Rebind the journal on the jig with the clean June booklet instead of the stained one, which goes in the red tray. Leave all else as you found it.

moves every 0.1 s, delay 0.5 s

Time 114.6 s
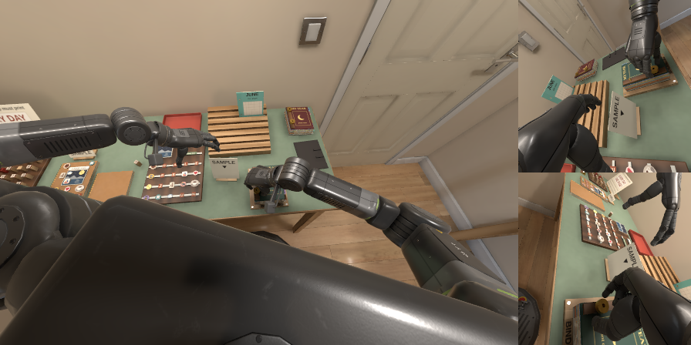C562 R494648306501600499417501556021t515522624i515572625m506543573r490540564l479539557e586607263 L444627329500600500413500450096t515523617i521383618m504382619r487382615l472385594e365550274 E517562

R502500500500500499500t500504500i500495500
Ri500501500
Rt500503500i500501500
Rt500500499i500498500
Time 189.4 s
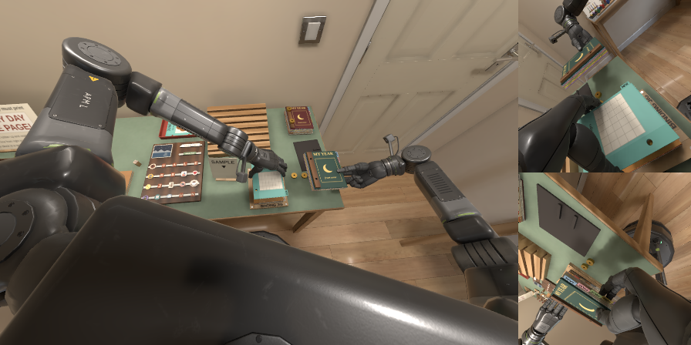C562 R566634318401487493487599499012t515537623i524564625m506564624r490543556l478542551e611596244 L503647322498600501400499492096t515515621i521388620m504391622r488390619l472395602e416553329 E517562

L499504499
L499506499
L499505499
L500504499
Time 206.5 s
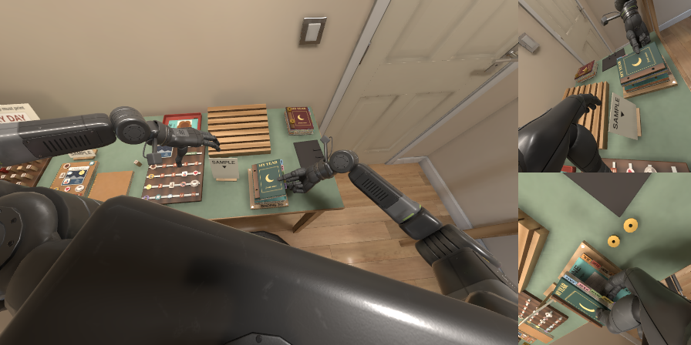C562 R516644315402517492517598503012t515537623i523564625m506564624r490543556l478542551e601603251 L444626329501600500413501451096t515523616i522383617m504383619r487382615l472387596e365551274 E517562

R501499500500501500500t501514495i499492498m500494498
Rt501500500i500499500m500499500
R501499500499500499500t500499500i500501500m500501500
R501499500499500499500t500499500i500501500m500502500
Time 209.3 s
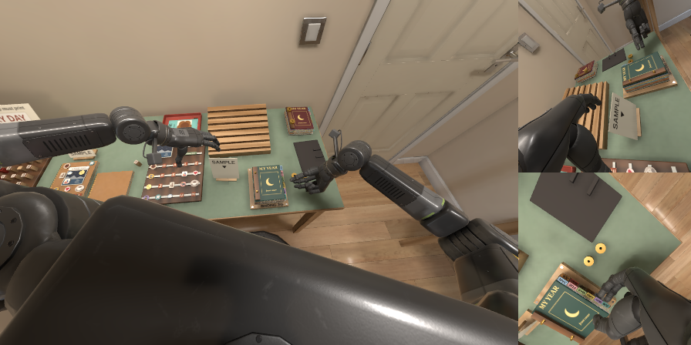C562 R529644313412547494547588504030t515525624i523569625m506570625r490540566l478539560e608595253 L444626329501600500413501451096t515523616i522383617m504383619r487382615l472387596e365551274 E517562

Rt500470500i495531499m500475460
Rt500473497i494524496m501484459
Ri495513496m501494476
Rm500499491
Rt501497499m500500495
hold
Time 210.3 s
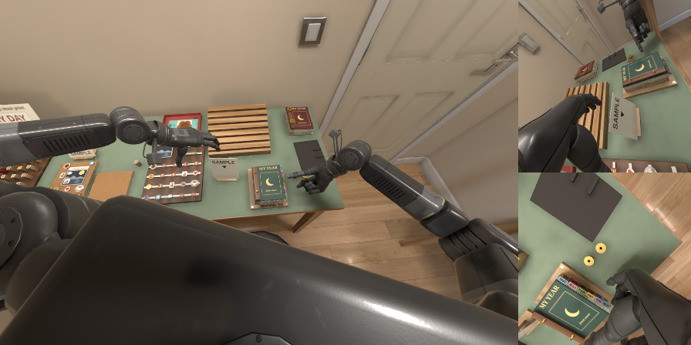C562 R529644313412547494546588504069t515489623i515604624m506543579r490540566l478539560e608595253 L444626329501600500413501451096t515523616i522383617m504383619r487382615l472387596e365551274 E517562

R494497507518475502500t500516501i500489501
R491497510526464502500t500514501i500491500
R491497511530459500500t500513500
R492497511532457499500t500513500i500493499
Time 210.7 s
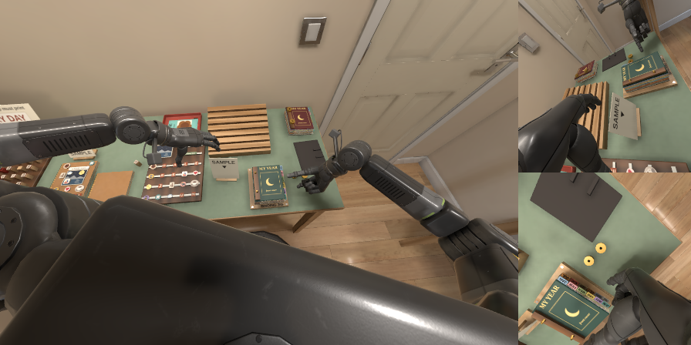C562 R529644313412547494546588504071t515488623i515604624m506543575r490540566l478539560e608595253 L444626329501600500413501451096t515523616i522383617m504383619r487382615l472387596e365551274 E517562

R495499511534456497500t500512500i500491500
R497501511535456496500t500510500i500490500e498494509
R501503511534457494500t500502500i500489500
R504505512534458492500t500501500i500490500
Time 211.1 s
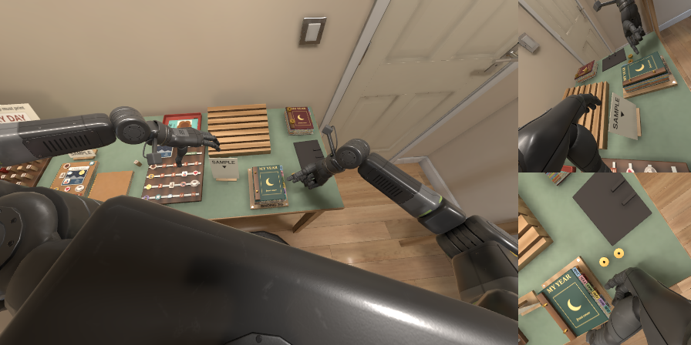C562 R527643315414548480540586531052t515501624i515593627m506543575r490540566l478539560e607595255 L444626329501600500413501451096t515523616i522383617m504383619r487382615l472387596e365551274 E517562

R506507511534459489500t500502500i500495500
R508509511534460488500i500497500
R510512510532460486500t500503499i500495499m500500499
R512513510530463485500t500509498i501488497m500500497r500500498l501500498
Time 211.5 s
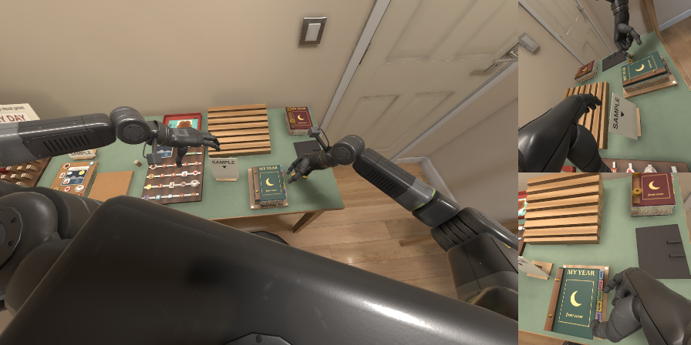C562 R525643319436565458505558581032t515516625i515583626m506543575r490540566l478539560e606593258 L444626329501600500413501451096t515523616i522383617m504383619r487382615l472387596e365551274 E517562

R510510507523472488500t499500500i499500500m500501500r500499500l501500500e503494503
R508507504514482492500i499504501m500500501r500500501
R505503501507491496500t500496501r500500501l500500501
Ri500502500
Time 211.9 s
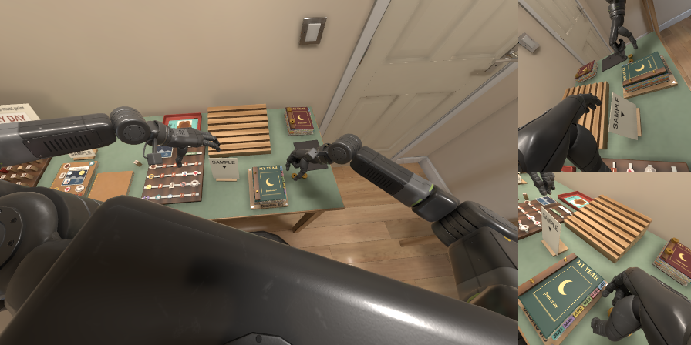C562 R528647324471590467457518588024t515519625i515574626m506543575r490540566l478539560e605592261 L444626329501600500413501451096t515523616i522383617m504383619r487382615l472387596e365551274 E517562

hold
hold
R501499499500500500500
hold
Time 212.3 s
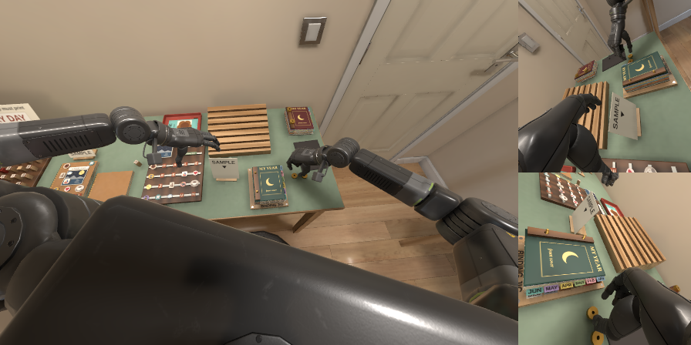C562 R533652329499600498420500561019t515523624i515570625m506544574r490540566l479539559e606589262 L444626329501600500413501451096t515523616i522383617m504383619r487382615l472387596e365551274 E517562

R501503500t500501500
R501510500
R501517499
R501522500
R501521500
R501515500
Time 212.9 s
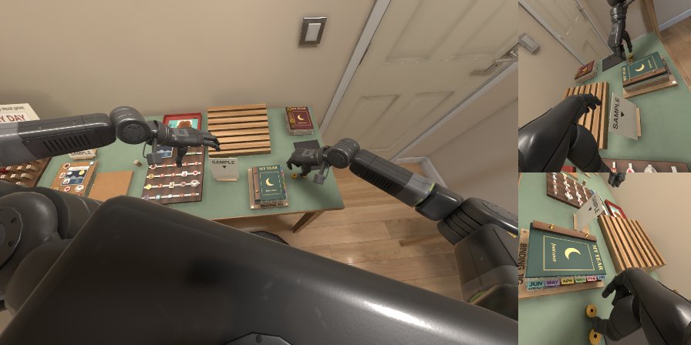C562 R533653330500600500419500558022t515521624i515572625m506543574r490540566l479539560e607589262 L444626329501600500413501451096t515523616i522383617m504383619r487382615l472387596e365551274 E517562

R501507500t500505500i500495500
R501503499
Ri500495500
R501500499t500504500i500494500
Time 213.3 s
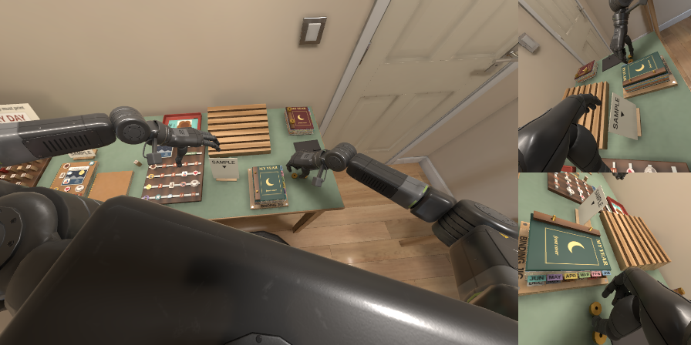C562 R534658330500600500419500558021t515522624i515572625m506543574r490540566l479539560e605592261 L444626329501600500413501451096t515523616i522383617m504383619r487382615l472387596e365551274 E517562

Rt500504500i500494500
Rt500501499i500497499
Rt500506499i501492498m500500499r500500498l500500499
Rt501511498i502488497m500500497r500500497l500500497
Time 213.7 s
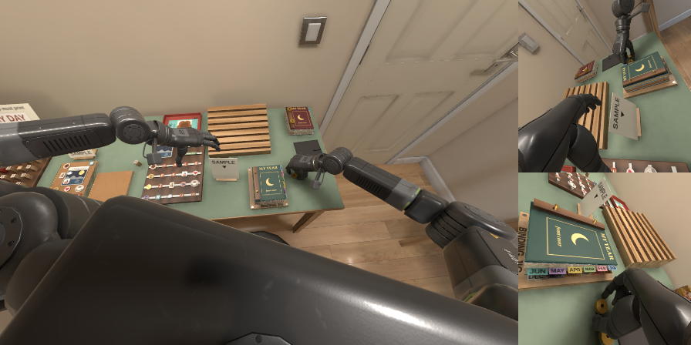C562 R534663330500600500419500558016t515525624i515570626m506543574r490540566l479539560e603594261 L444626329501600500413501451096t515523616i522383617m504383619r487382615l472387596e365551274 E517562

R501498499t501512497i502488497r500500497l501500497
R500495499m500500497r500500497
R499486499i501489497m500500497r500500497l501501498
R497474498m500500497r500500497l500500498
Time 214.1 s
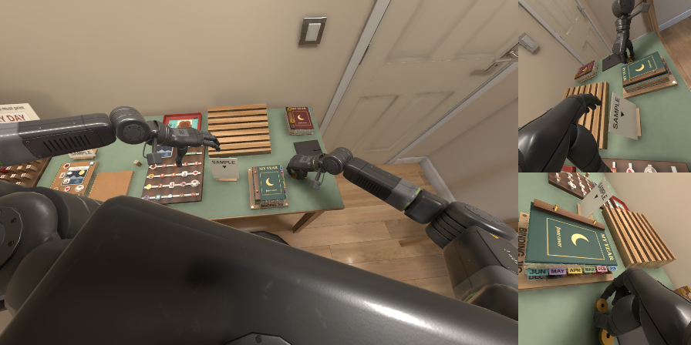C562 R534663330500600500419500558011t515529624i515566626m506543574r490540566l479539560e604594261 L444626329501600500413501451096t515523616i522383617m504383619r487382615l472387596e365551274 E517562

R493463495500498500500m500500497r500500497l500500498
R488457492500494500500m500500497r500500497l500500498
R482460489500484500500
R476470485500470500500m500500497r500501498l500501498
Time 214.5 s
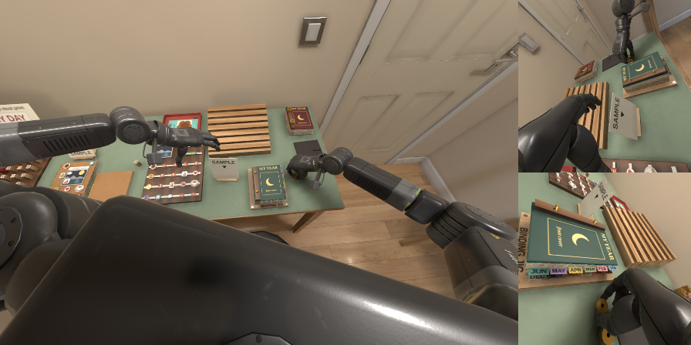C562 R534663330500600500419500558008t515531624i516564625m506543571r490540563l479539557e604593261 L444626329501600500413501451096t515523616i522383617m504383619r487382615l472387596e365551274 E517562

R471480482499458500500
R467486480499450500500
R462491478499445500500m500501498r500501499l500501499
R458496475500443500500
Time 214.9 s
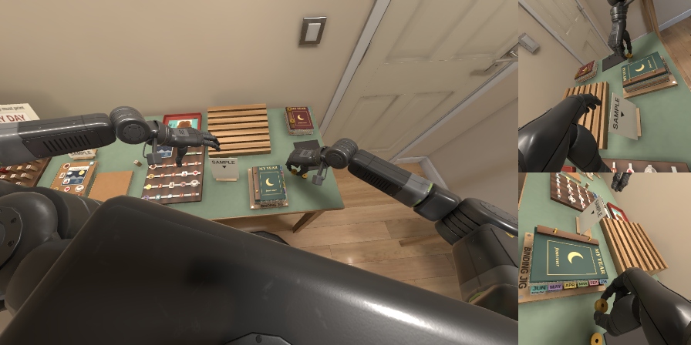C562 R530649328500600500417500555008t516531624i515564625m506543567r490540559l479540554e606589262 L444626329501600500413501451096t515523616i522383617m504383619r487382615l472387596e365551274 E517562

R456499473500443501500e444497536
R458500474500446500500r499501499
R465500478500454500500
R476500484500468500500
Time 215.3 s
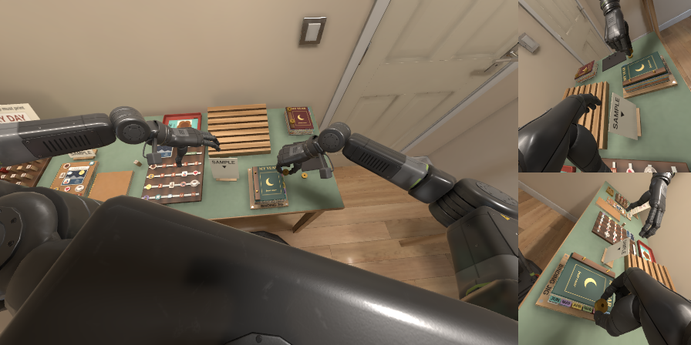C562 R521641322501600500401501514008t516531624i515564625m507544564r490541558l478541552e600584272 L444626329501600500413501451096t515523616i522383617m504383619r487382615l472387596e365551274 E517562

R487500490500481500500
hold
hold
hold
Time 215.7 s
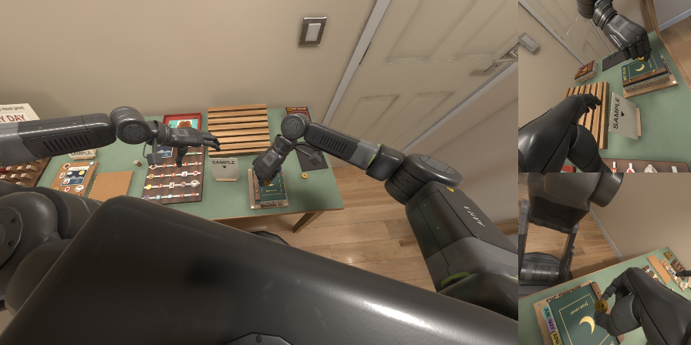C562 R501640311500600500428500431008t516531624i515564625m507544563r490542557l478541552e579584286 L444626329501600500413501451096t515523616i522383617m504383619r487382615l472387596e365551274 E517562

hold
R500503500
R500507500
R501511500
